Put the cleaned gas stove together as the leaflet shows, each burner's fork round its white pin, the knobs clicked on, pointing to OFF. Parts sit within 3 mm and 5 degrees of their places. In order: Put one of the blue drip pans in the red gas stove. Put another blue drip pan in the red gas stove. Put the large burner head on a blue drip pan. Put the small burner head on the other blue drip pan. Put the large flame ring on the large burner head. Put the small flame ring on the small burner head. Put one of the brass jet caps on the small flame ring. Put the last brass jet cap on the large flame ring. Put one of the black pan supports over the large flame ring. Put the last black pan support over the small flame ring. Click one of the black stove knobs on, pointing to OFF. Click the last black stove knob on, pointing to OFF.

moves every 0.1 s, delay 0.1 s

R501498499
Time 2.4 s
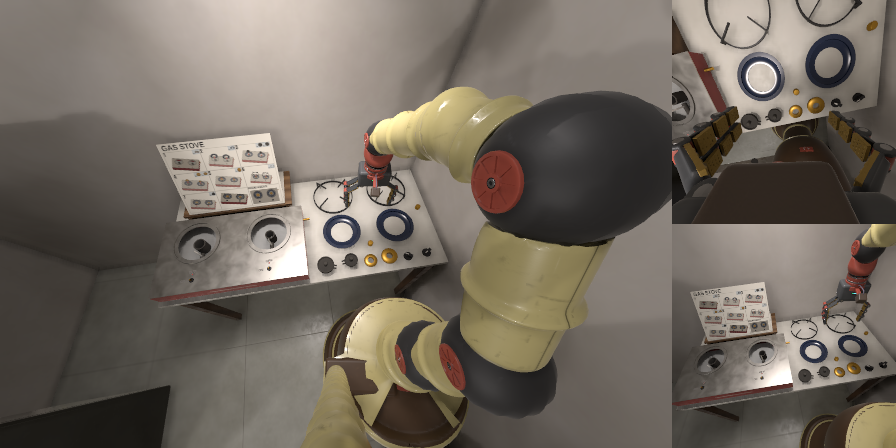C561 R528664360500600499600500498132e543532277

B498503500
B494511500
B489520500
B485529500
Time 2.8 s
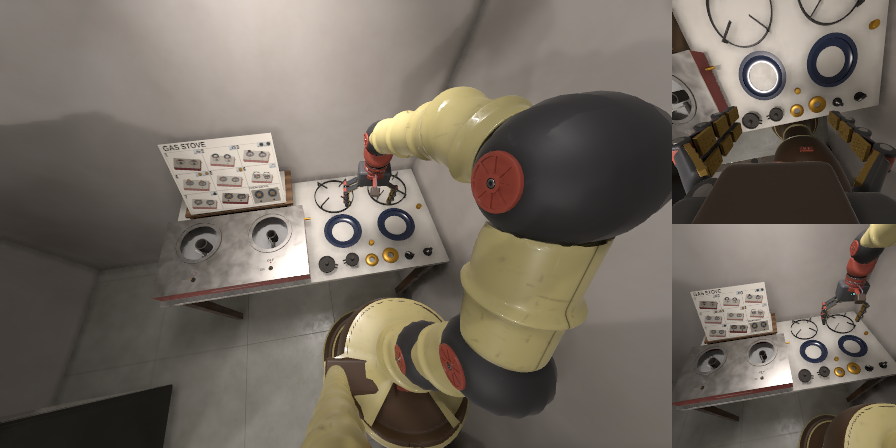C561 R527664359500600499600500498132e543532277

B481535501
B479538501
B479539500
B481536500
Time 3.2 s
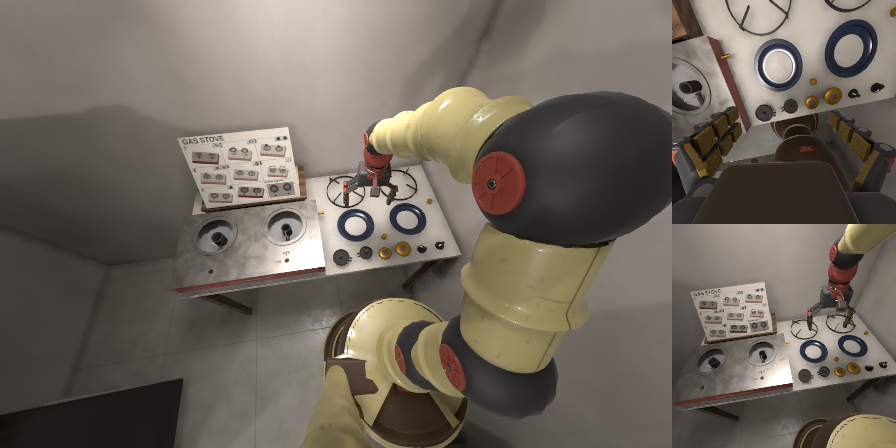C561 R528664360500600499600500498132e546532278

B484529501
B489520501
B494511500
hold
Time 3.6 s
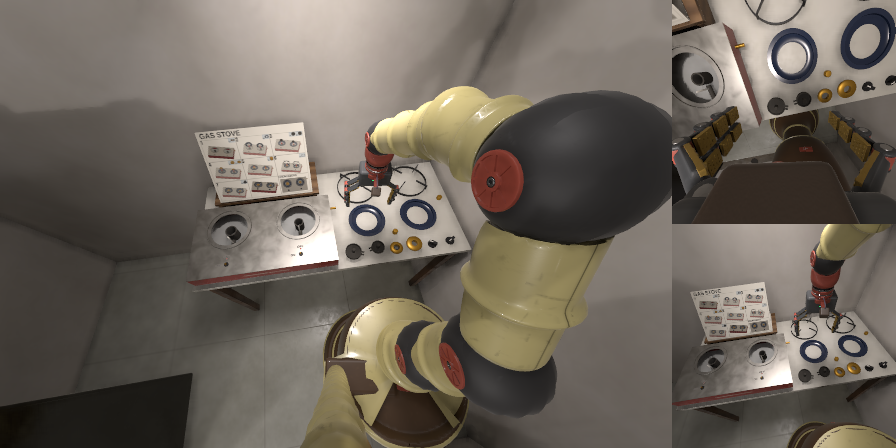C561 R530664361500600499600500498132e546532279

hold
hold
hold
hold
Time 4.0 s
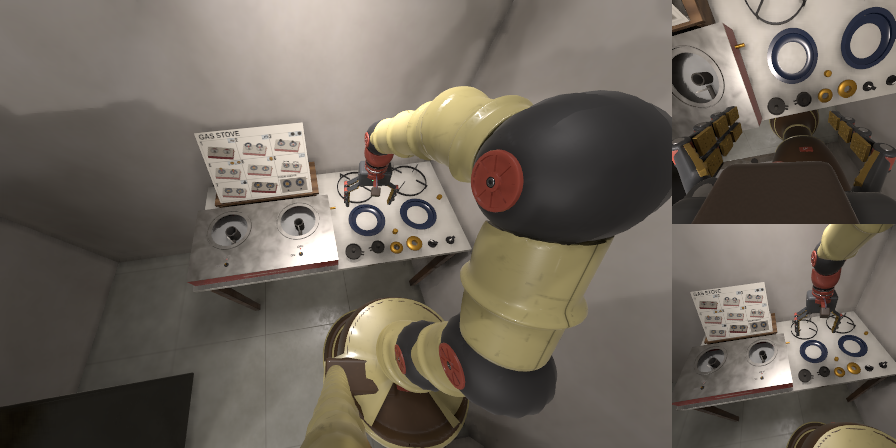C561 R528664360500600499600500498132e543532277

hold
hold
R507504502500500500460
R514511506500499500460
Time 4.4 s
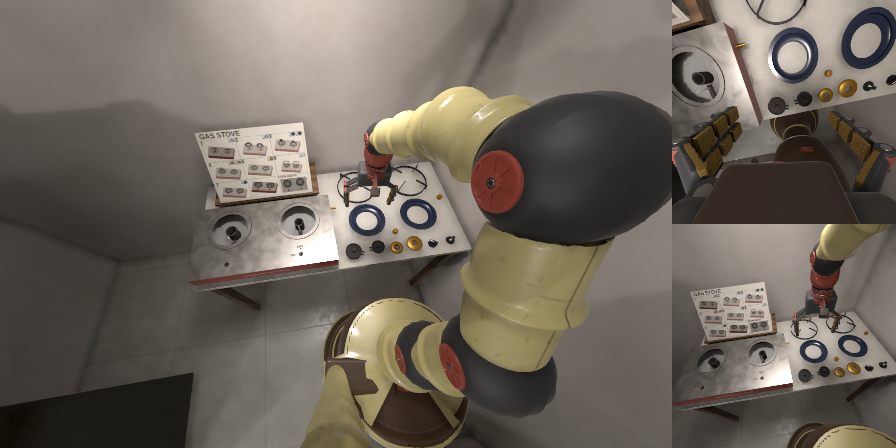C561 R529664360500600499600500498132e543532277

R524522512500498501460
R533530517501497501500
R539536520501497500460
R541538521501497500460
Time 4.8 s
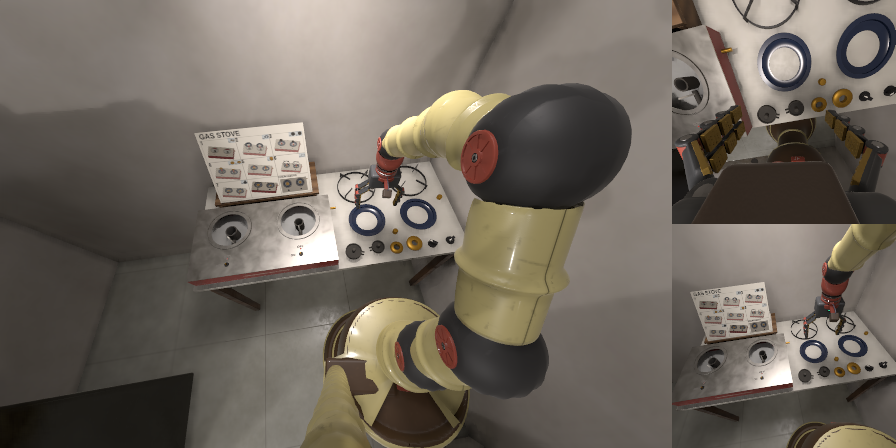C561 R540675366499600499600501501121e546536286

R542538521501496500460
R542538521501496500460
R542539521502497500460
R542539521502497499460
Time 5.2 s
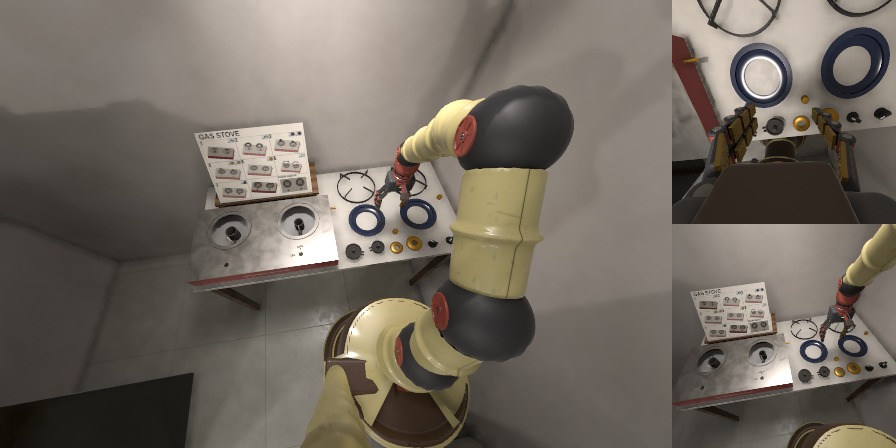C561 R557693376498600498600503507085e552546303

R543538522501496499466
R542538521501496500500
R540537520502497500500
R536533518502497500500
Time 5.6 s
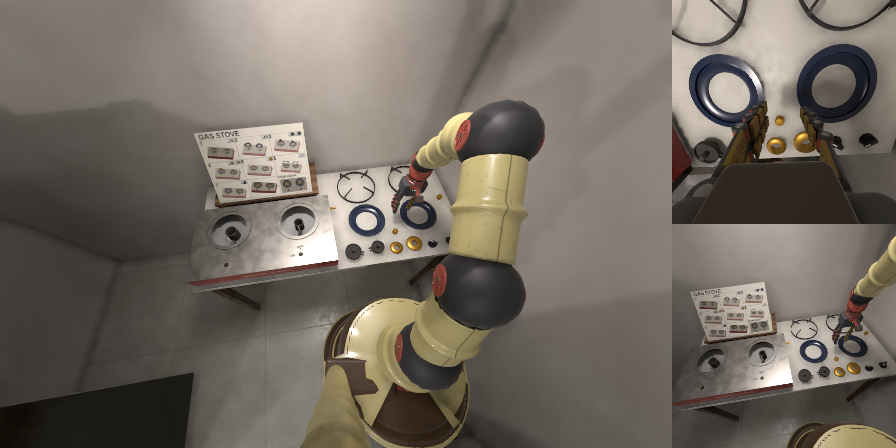C561 R575710385497600498599503512048e562559317

R526524513
R517514508501499499500
R508505504
hold
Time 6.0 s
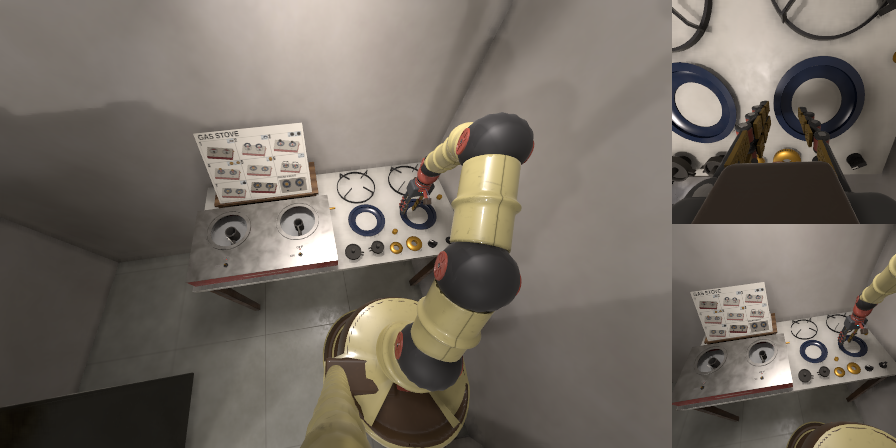C562 R585720390496600499599504515046e569570325

hold
hold
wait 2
R499498499
R499497498
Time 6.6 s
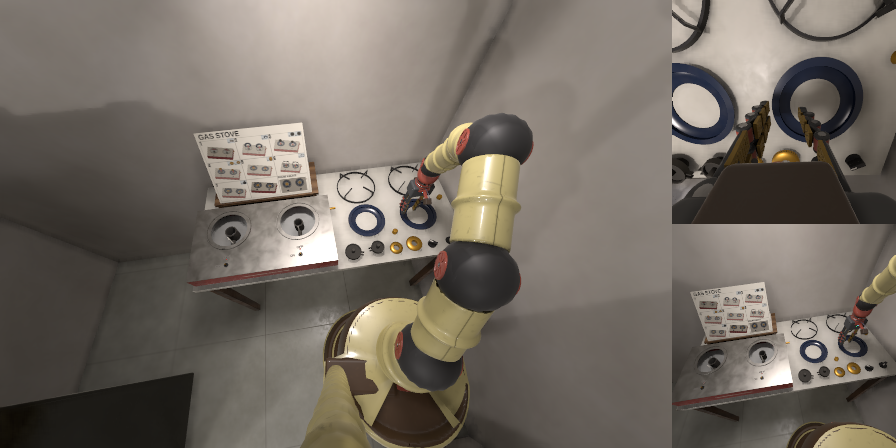C561 R585720391497600500599503515046e570570325

hold
hold
hold
R499505499
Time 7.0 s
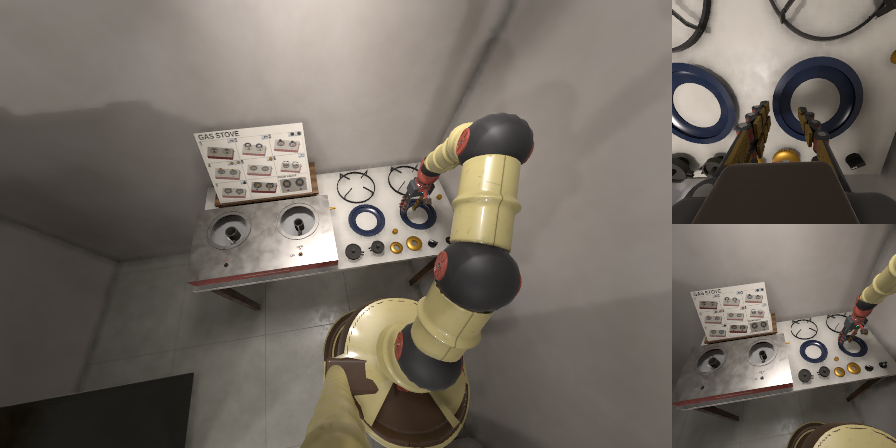C561 R585720390497600500599503515046e570570325

R498512498
R497520496
R497523497
R498522498
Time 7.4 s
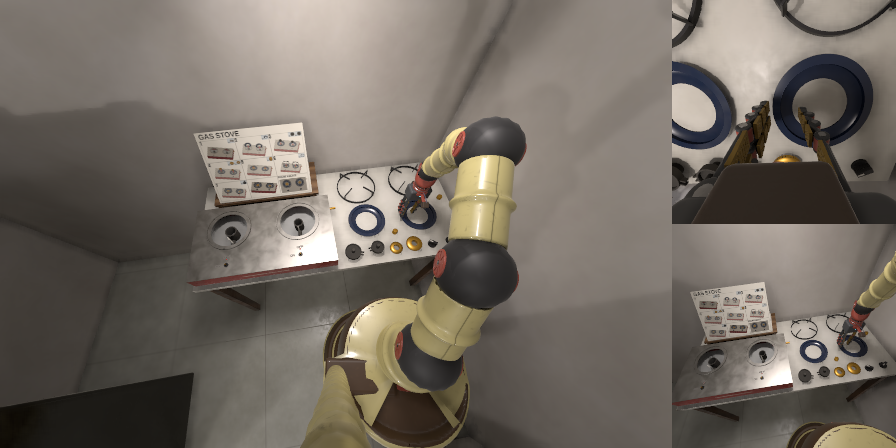C561 R584727390497600499599503514046e570573327

R499517499500500500460
R499512498500500500460
R499506499501500500460
R499503499
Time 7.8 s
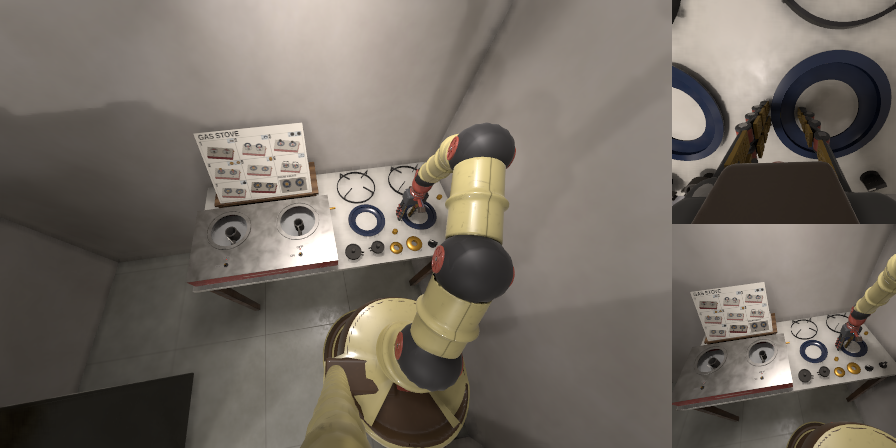C561 R584734390497600499599503514046e570579331

hold
R498503499500500501460
R498503498500500501490
R498503498500499501490
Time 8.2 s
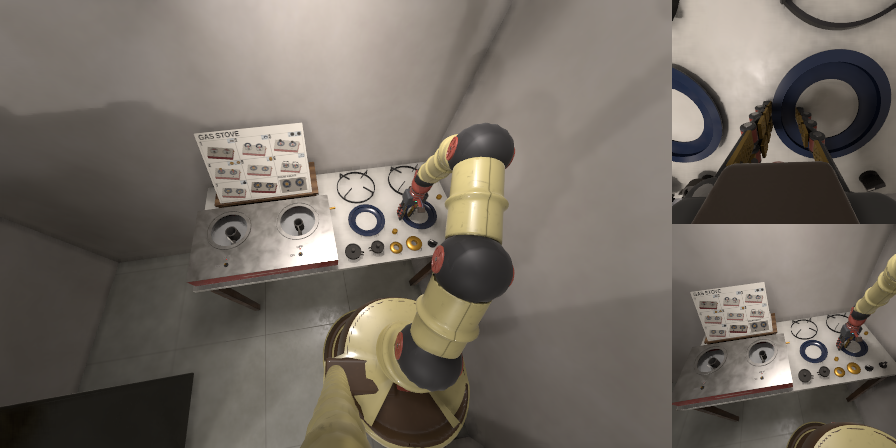C561 R584734390498600500599502514037e570579331

R498503498499499501490
hold
R498503498500500502500
hold
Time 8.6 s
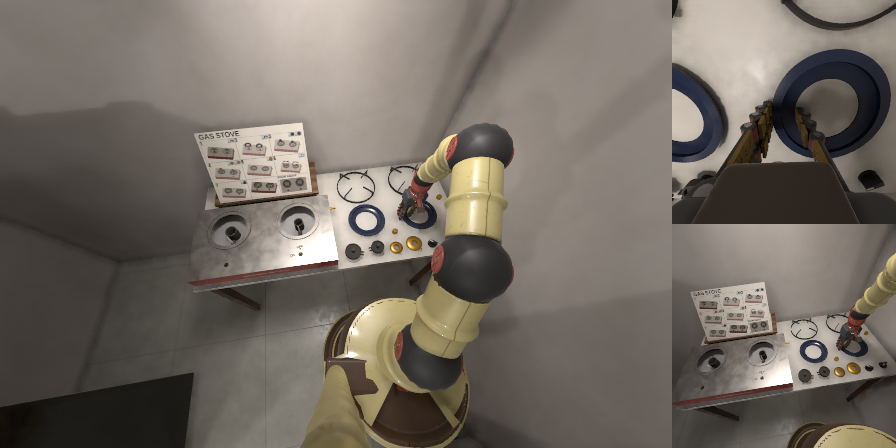C561 R584734390499600500599501515037e570579331

hold
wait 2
R498502498499500504500
R499502498499500506500
R500501498498500510500
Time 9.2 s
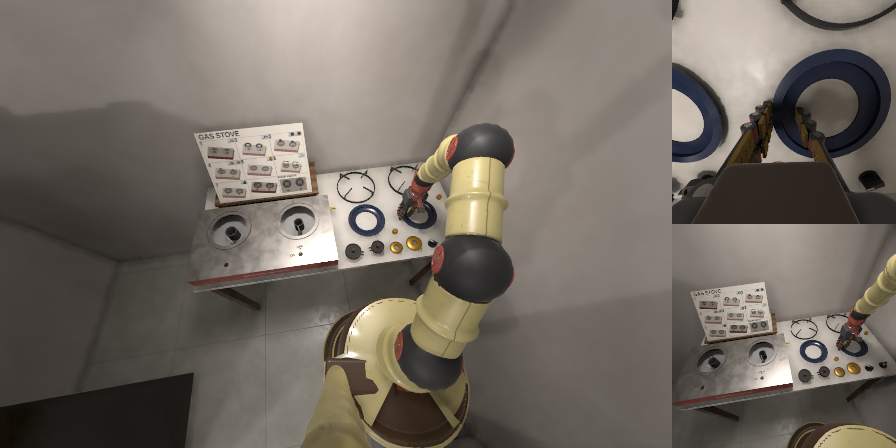C561 R584734390498600500599502515037e570579331

R501500498498500514500
R502499497498500516500
R503499497497500517500
R503499498497499516500
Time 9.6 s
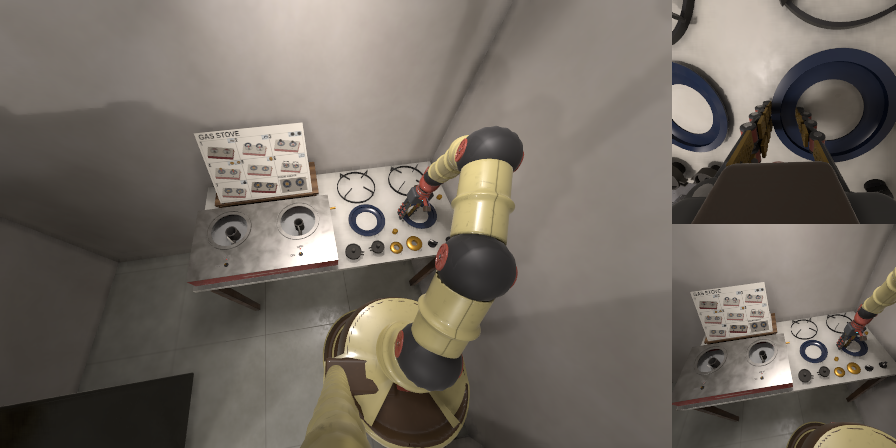C561 R585733390483598498597517514038e577581331

R503497498498500515500
R502493498499500511500
R498487498499500507500
R488480497
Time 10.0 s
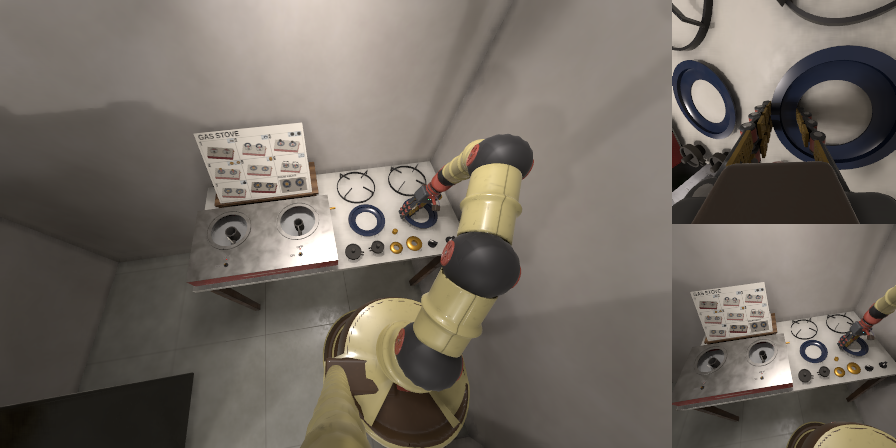C561 R585731390464593495592536514038e584585331

R475475495
R458476492
R445480491
R439483490500499499500
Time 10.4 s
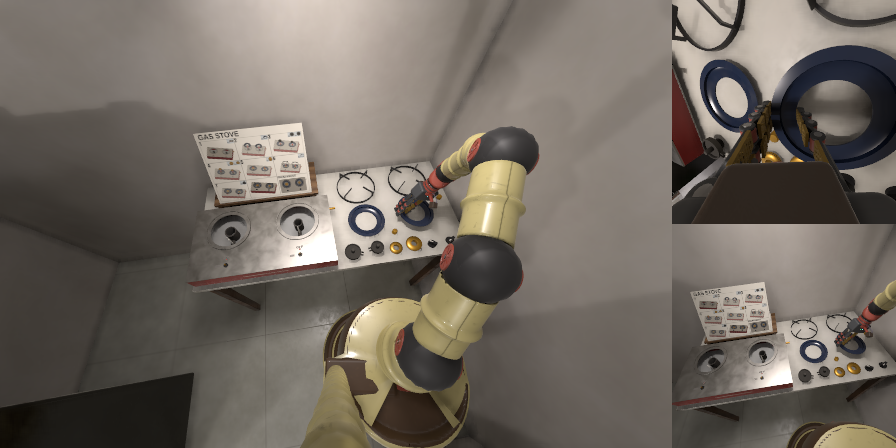C561 R575723388462592495591538514038e578578328

R438485490
R437485490
R437485489500500500500
R437484489
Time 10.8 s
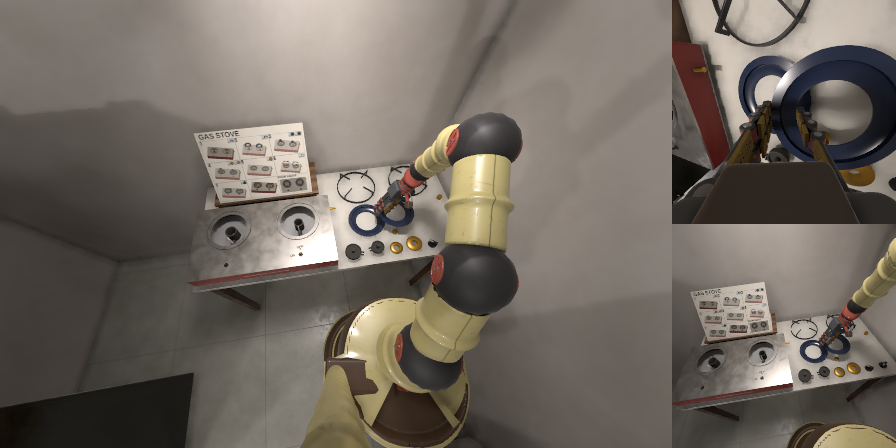C561 R549717384464593494592537514038e563568324

R437484489
R437485489500499500500
R438485490
R438485490500500500500
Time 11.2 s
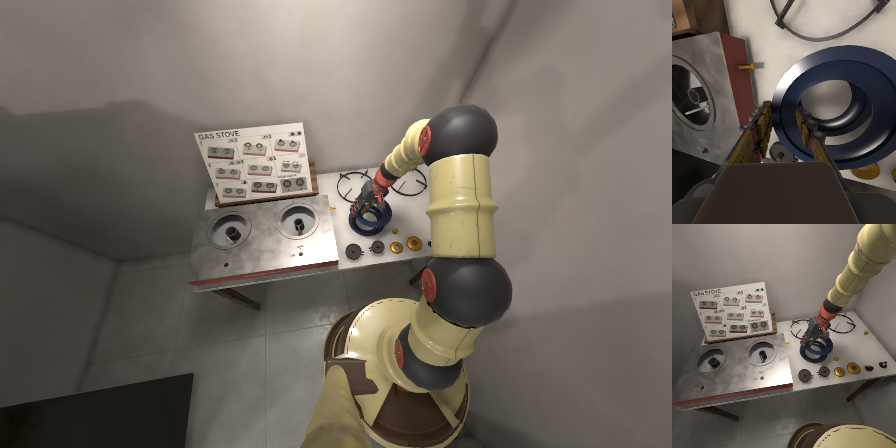C561 R522711379465594494592535515038e547562320

R438485489
R437486489500500500500
R437487490
R437489490501499500500
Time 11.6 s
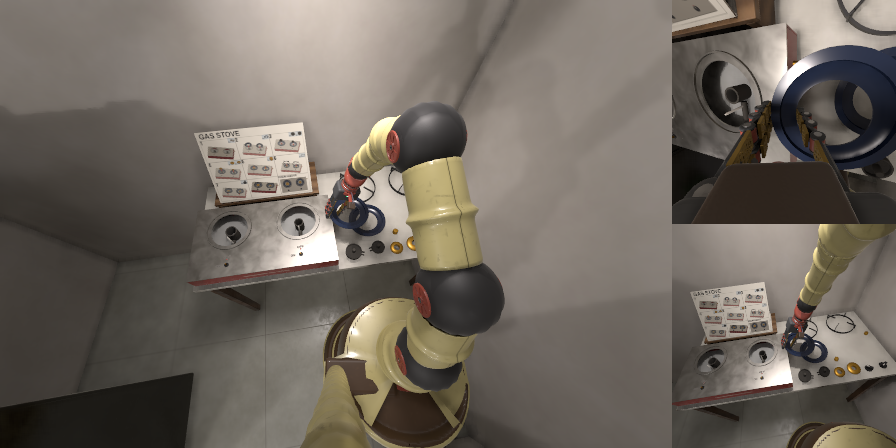C561 R494705375467594494593534515038e533558315

R437492490
R436493490
R437493490500500500500
R440493490
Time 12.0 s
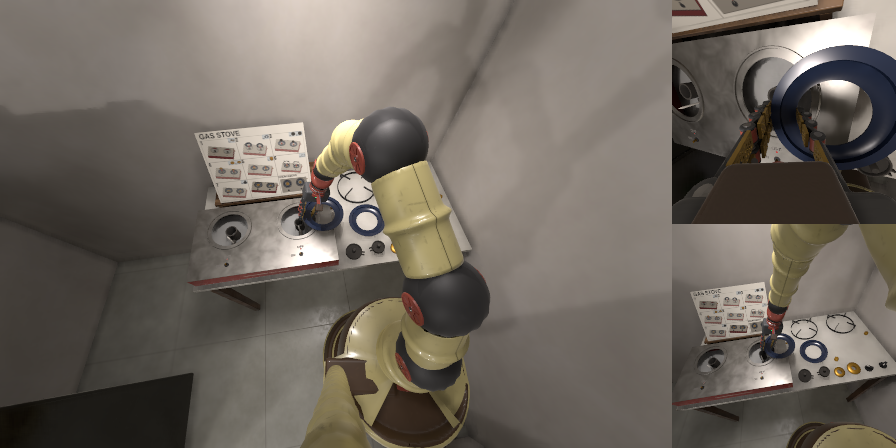C561 R467702371468595494593533516038e519558311

R445494490
R459495493
R474496495
R488496498
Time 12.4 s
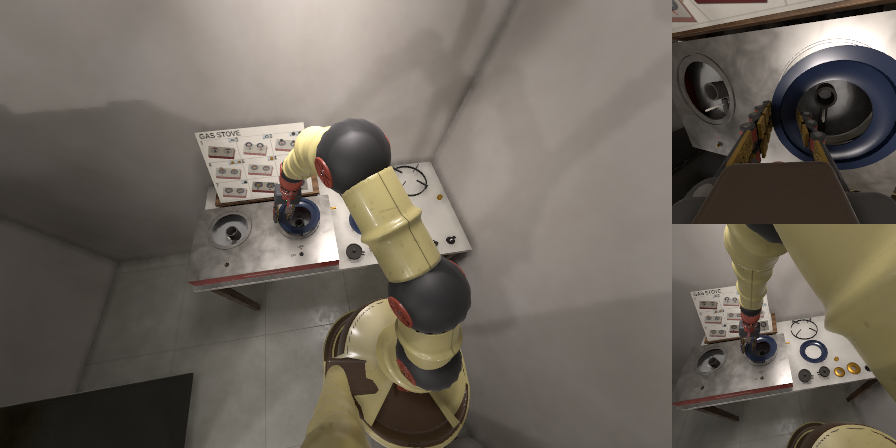C561 R444701367469595494594532516038e508560309

R497497499500500500500
hold
hold
hold
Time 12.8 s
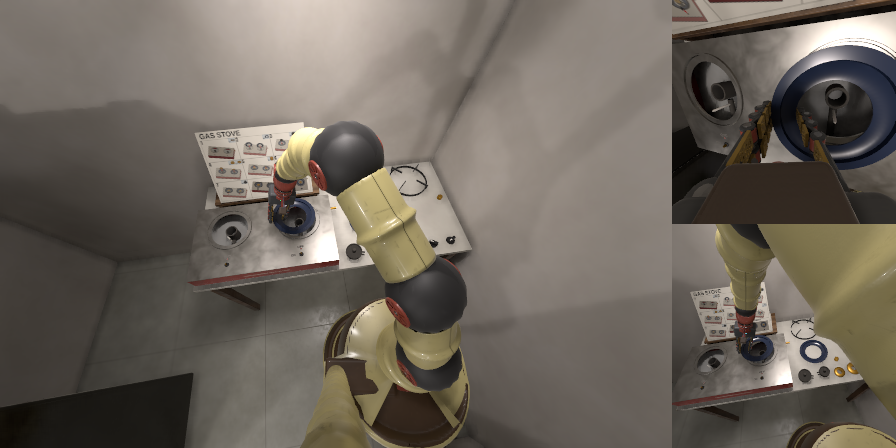C561 R441700366468595494593532516038e506561308

hold
R502498499
hold
hold
hold
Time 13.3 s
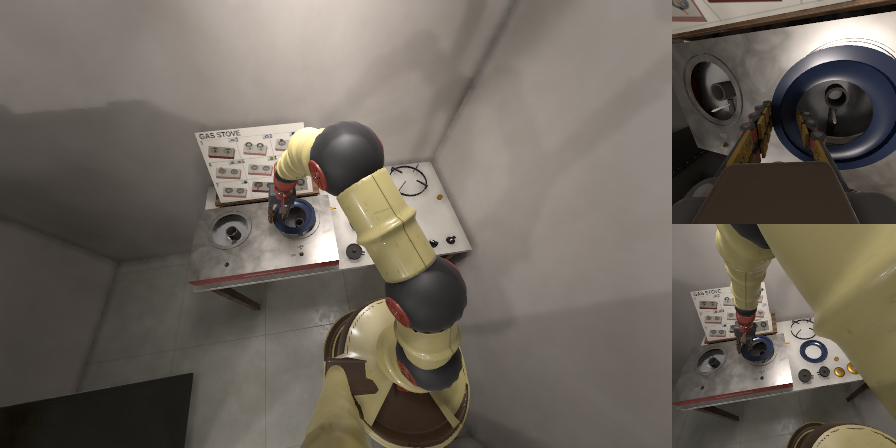C561 R441700367468595494593532516038e506561308

R504503501
R506508503
R507512505501500501500
R507513506
R506512503
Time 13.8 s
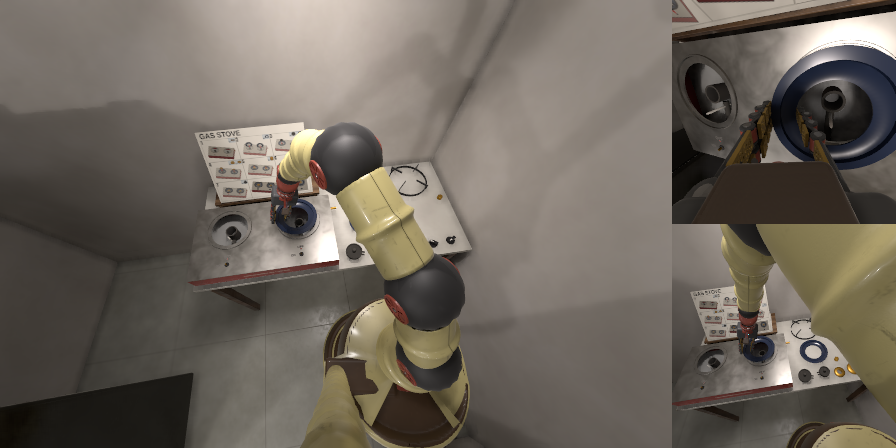C561 R442704368468595495593532516038e506563311

R503510500
R501511499
R501512499
R501509499
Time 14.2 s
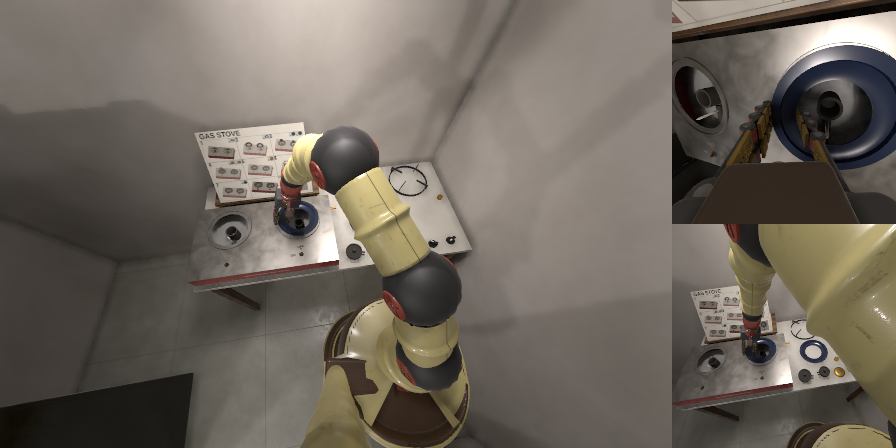C561 R443710369468595495593533516038e505567313

R501504499
hold
hold
R501500499500500500511
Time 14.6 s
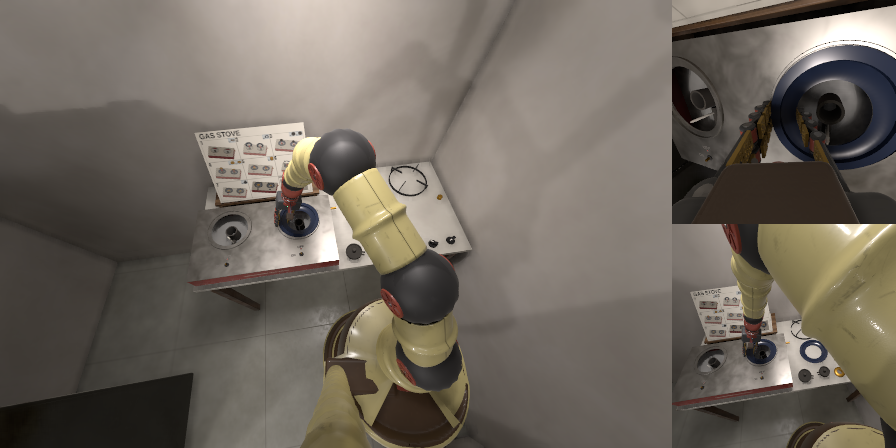C561 R443713369467594495593533516038e505569314

hold
hold
hold
hold
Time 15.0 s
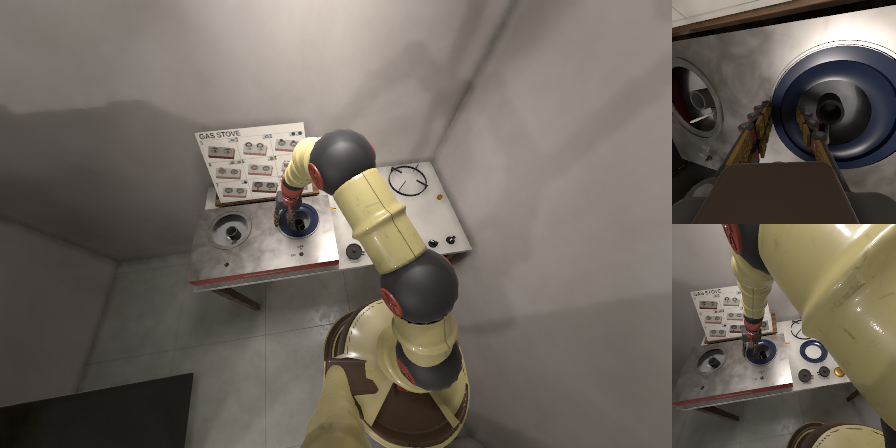C561 R443714369467594495593533516045e504569315

R501498498
R502495498
R503491499
R506485500500499500497
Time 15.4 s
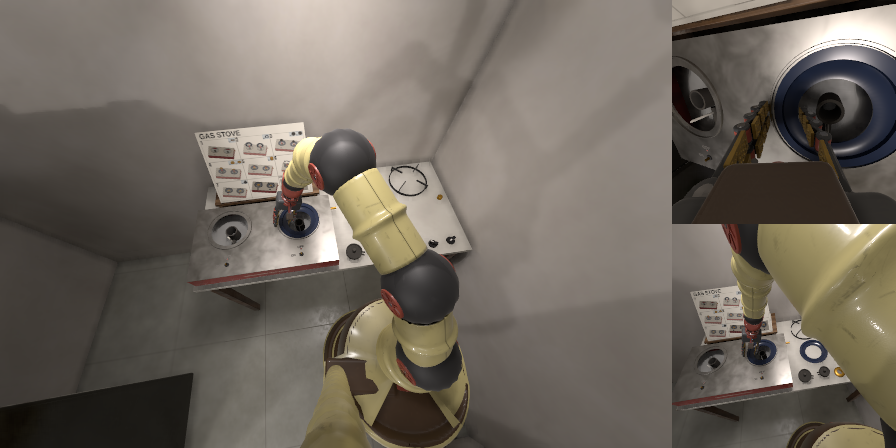C561 R444713369467594495593533516050e505568314

R512478500500498499500
R524476500501496498500
R540481499501493496500
R553488500501491494500
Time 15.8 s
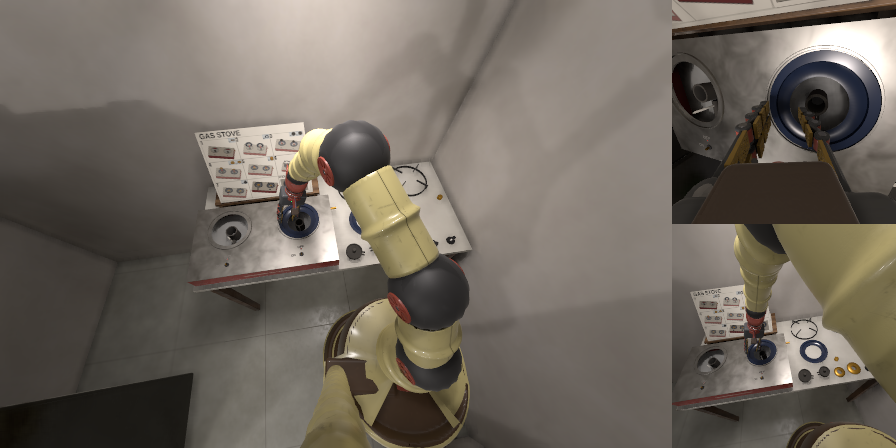C561 R452705369470595494593531521047e509563312

R561495501502489493500
R565500501502488492500
R565502501502488492500
R565505500502489492500
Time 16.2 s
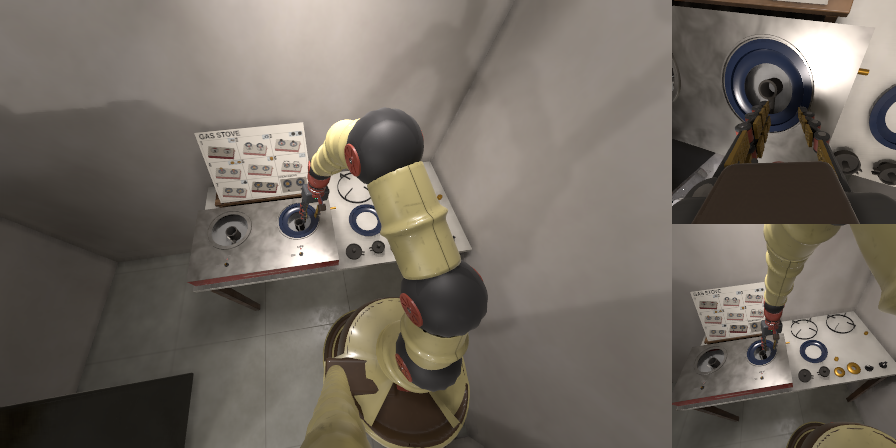C561 R477703370480598493591522536047e519558311

R566508500503489492500
R563513500504489493500
R559519501503489493500
R553528500503490493500
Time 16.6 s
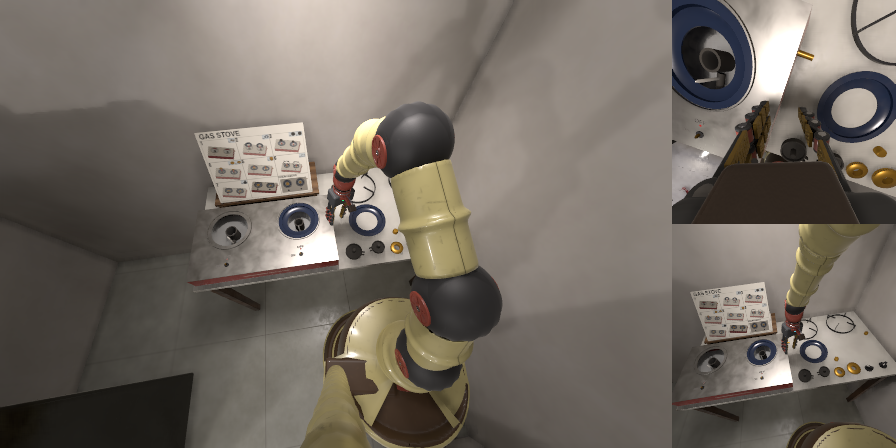C561 R504708371490599495585512552047e529556312

R546536501503492494500
R536534499503494496500
R524525499502496497500
R514514499
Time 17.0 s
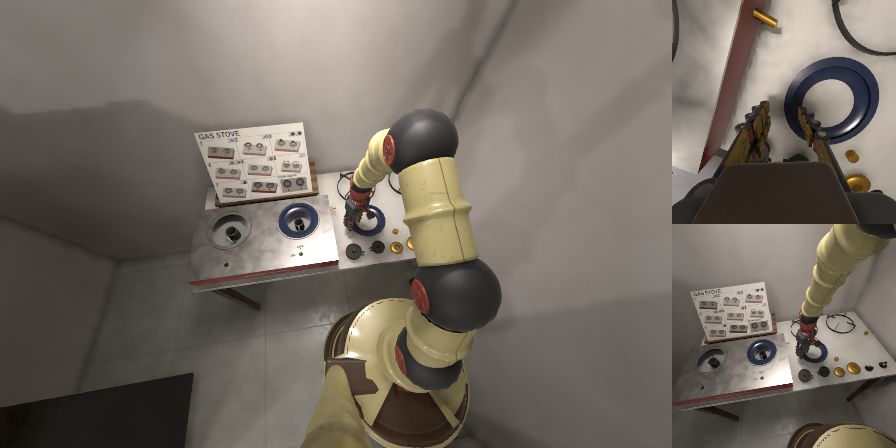C561 R521722371496600497579505561047e534563318

R506505499501499498500
hold
hold
hold
